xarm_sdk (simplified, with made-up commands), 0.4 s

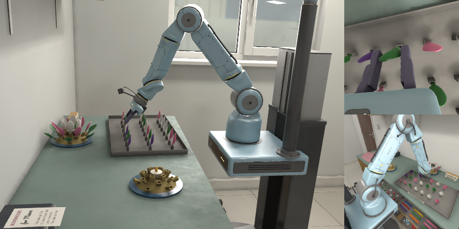R 559 -120 85, 59 4 -80, 7 -100 1, 30. Base. Camera 580 1326 508, -15 -95 -27, -99 14 4
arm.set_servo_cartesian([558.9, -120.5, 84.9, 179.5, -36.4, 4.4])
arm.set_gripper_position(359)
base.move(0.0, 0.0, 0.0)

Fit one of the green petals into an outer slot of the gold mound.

arm.set_servo_cartesian([559.8, -94.2, 128.6, 188.5, -34.0, -8.9])
arm.set_gripper_position(245)
base.move(0.1, 0.2, 0.0)
